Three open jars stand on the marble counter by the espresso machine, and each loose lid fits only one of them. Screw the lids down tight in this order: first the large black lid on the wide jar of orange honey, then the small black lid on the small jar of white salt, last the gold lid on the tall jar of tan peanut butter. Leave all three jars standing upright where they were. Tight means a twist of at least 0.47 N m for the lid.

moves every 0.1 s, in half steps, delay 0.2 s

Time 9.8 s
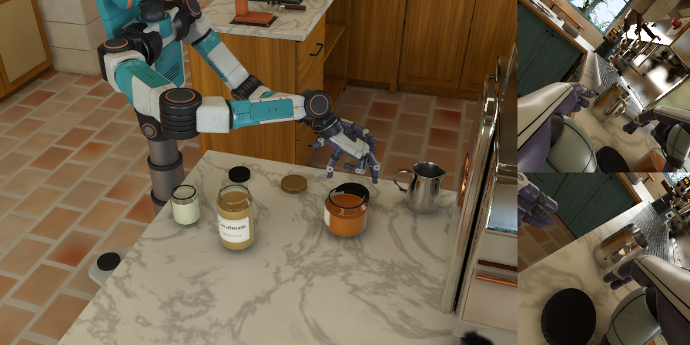C536 R553712537498599488598500480093t515490622i524603619m506605623r491531578l481532571e450657528 L553707565496516401400500504093t515535609i521373603m504375610r487372605l469383586e486722678

hold
R501506502
R502522503
R503536505
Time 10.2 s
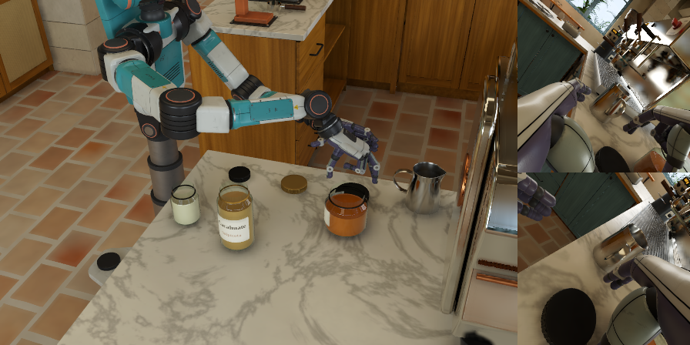C536 R553712537498599488598500480093t515490622i524603619m506605623r491531578l482532571e450657528 L553707565496516401400500504093t515537605i521370599m504368603r487368600l468376577e486722678

R503542505
R503542505
R502536503500502500500
R499528503
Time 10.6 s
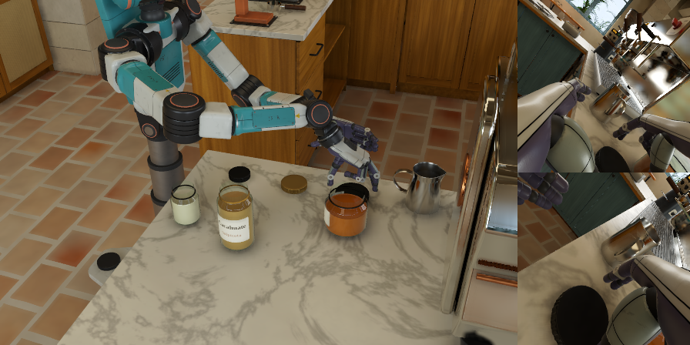C536 R554720538498599488598500480093t515490622i524603619m506605623r491531578l482532571e451660529 L553707565496516401400500504093t515537605i521370599m504368603r487367599l468376576e486722678

R498520501
R498512501
R500504500
hold
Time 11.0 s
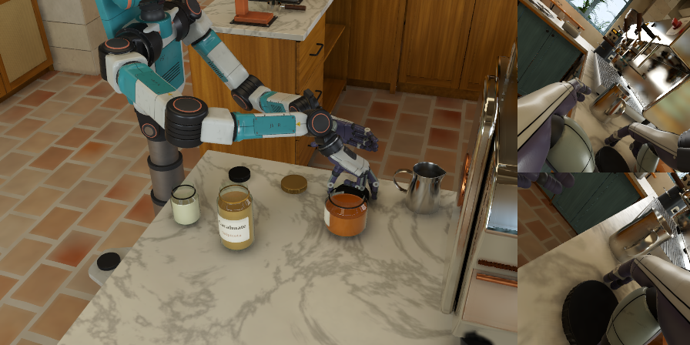C536 R554726538497599488598500479093t515490622i524603619m506605623r491531578l482532571e452664530 L553707565496516401400500504093t515537605i521370599m504368603r487367599l468376576e486722678

hold
hold
hold
R498496501
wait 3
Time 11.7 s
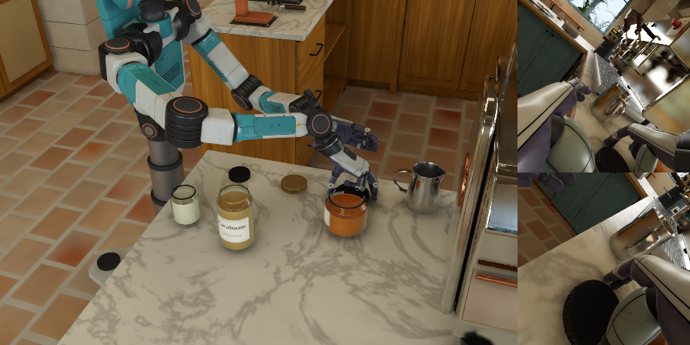C536 R554726538497599488598500479093t515490622i524603619m506605623r491531578l482532571e452664530 L553707565496516401400500504093t515537605i521370599m504368603r487367599l468376576e486722678

Rt500504500i500497501m500496500
Rt500507500i500494502m500493500
Rt500510500i500491503m500490500
Rt500511500i500492502m500489500
Rt500499500i500499500m500495500
Rt500508501i499496501m500497500
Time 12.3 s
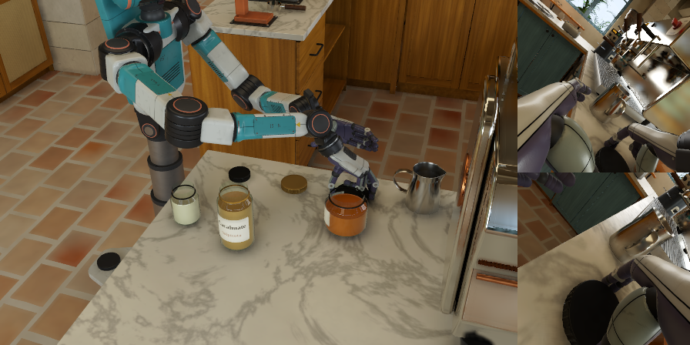C536 R554726538497599488598500479085t515497622i524598621m506597623r491531578l482532571e452664530 L553707565496516401400500504093t515537605i521370599m504368603r487367599l468376576e486722678

Rt501528499i499487502m500487500r500499496l501499497
Rt503547493i498478502m500478498l502499496
R498492501500498500500t503552490i498474502m500474497r500499496
R498478501m500473497r500499496l502500496
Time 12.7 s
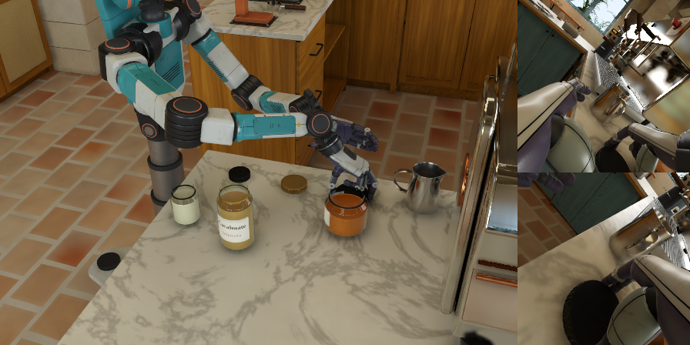C536 R554726538497599488598500479082t515499622i524596621m506595623r492531577l482532569e452664530 L553707565496516401400500504093t515537605i521370599m504368603r487367599l468376576e486722678

R500456500500496500500t504552488i498471502m500470496r500499496l502499496
R500436500501494502500r500499496e497466495
R498418501501490502500t504552487r500499496l501499496e496456493
R498400501501488502500
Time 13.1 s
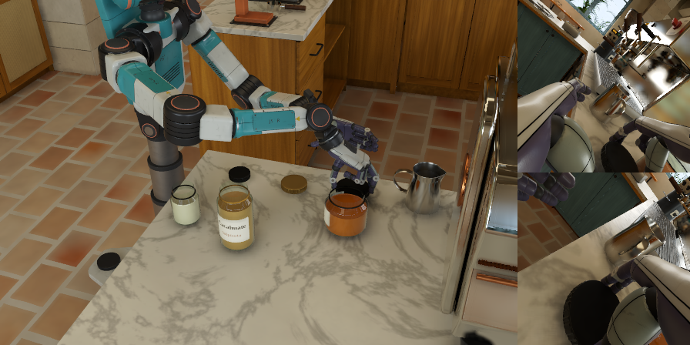C536 R554719538498599488598500482080t515500623i525596621m505595623r492530573l483531564e452662529 L553707565496516401400500504093t515537605i521370599m504368603r487367599l468376576e486722678

R496394491501482502500t504551488i497473502m500471496r500499496l500500497
R490398473501470502500t503546490i497475502m501474497r500499496l500500497
R483422451503456501500t502542492i497478502m501476497r500499496
R477454431502444499500t502538494i497480502m501479498r500500496
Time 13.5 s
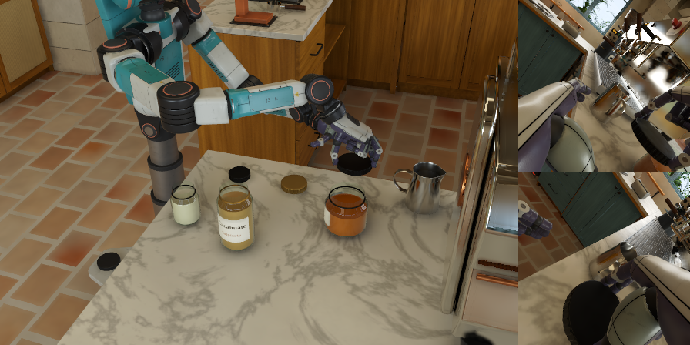C536 R554698537498599488600501494080t515500623i525596622m505595623r492529569l483530560e450653528 L553707565496516401400500504093t515537605i521370599m504368603r487367599l468376576e486722678

R475482421501438497500t502535494i497481502m500480498l500501499
R474496419501438497500t502534495i497481502r500500497
R478502429499442498500t502535495r500500497
R482504443499450498500t502541493i497476503m501476498r500501498
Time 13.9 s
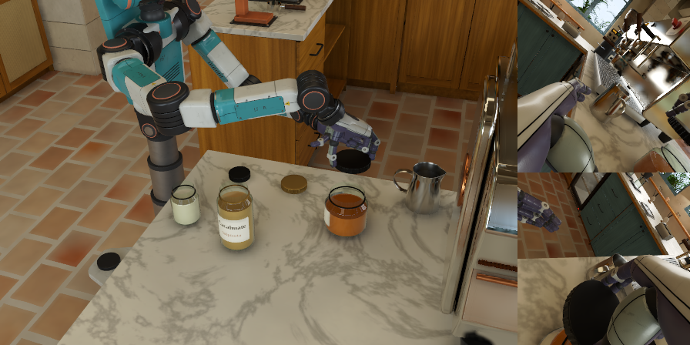C536 R549689521504599490594500535081t515500623i525597621m506596623r492528565l483531557e446652525 L553707565496516401400500504093t515537605i521370599m504368603r487367599l468376576e486722678

R488508463497462499500t502546490i497473502m501473497l501500500
R493514481497472499500t502548489i497472502m501472496
R496512493497482499500t502546490i497474502m501473497
Rt502543491i497475502m501474497
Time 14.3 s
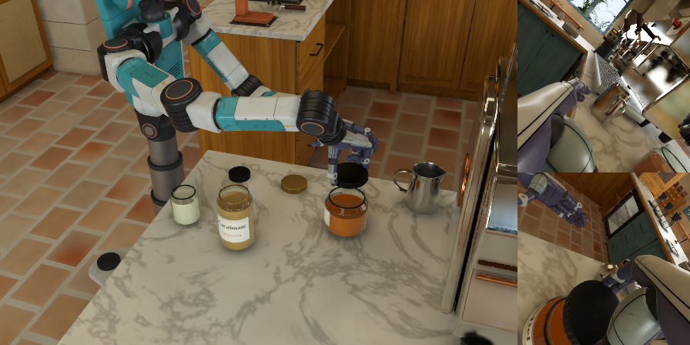C536 R546691510508599491576500565081t516501623i524596621m505595623r492529564l483531557e453653530 L553707565496516401400500504093t515537605i521370599m504368603r487367599l468376576e486722678

R498500501498500501500t502542492i497476502m501475497
Rt501540493m501476498
R500500500i497477502
hold
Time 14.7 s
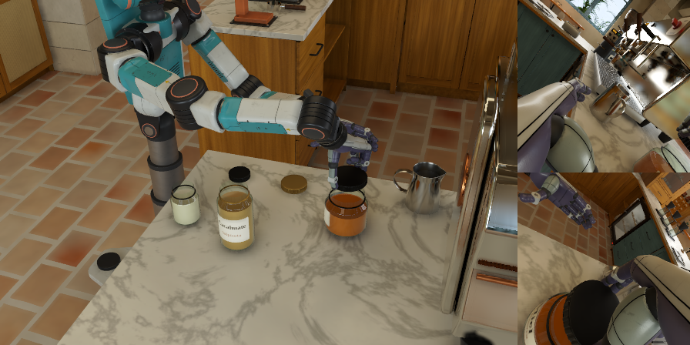C536 R546692510508599491573500569081t516501623i524597621m506596623r492529564l483531556e456653533 L553707565496516401400500504093t515537605i521370599m504368603r487367599l468376576e486722678

Rt501541492i497476502
R500506500t502543491i497475502m501474497
R501520502t502545491i497474502m501473497
R501528502
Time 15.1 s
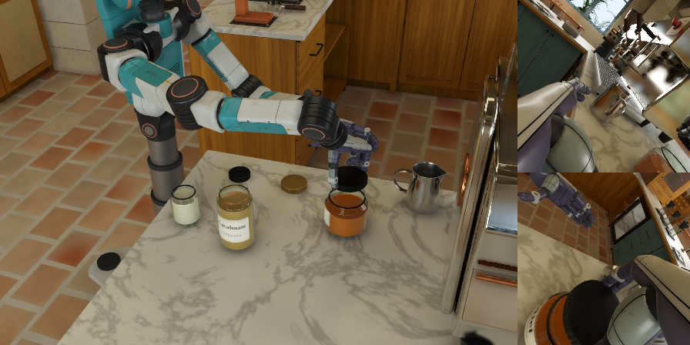C536 R546692510508599491573500568081t515501623i524597621m506596623r492529564l483531556e456653533 L553707565496516401400500504093t515537605i521370599m504368603r487367599l468376576e486722678

R500526500
R500516500
R500510500
hold
